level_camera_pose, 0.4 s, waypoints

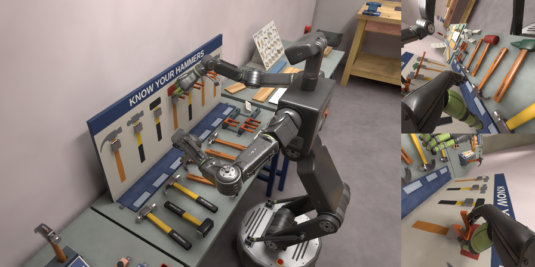R -130 826 1379, -57 74 36, -53 0 -85, 40, tips 15 19 124, 23 74 125, 6 74 126, -10 43 56, -22 42 51. L -67 982 1082, -26 94 23, -67 0 -74, 96, tips 15 12 123, 21 -106 124, 4 -106 125, -13 -107 122, -28 -104 102. Base. Camera 1186, -1 62 78, 100 2 0
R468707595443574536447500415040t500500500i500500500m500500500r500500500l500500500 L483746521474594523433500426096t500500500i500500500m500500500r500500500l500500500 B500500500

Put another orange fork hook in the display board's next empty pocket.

R468711595444574536447501415025t502529492i499484497m500487496 L483746521473594523433500426096
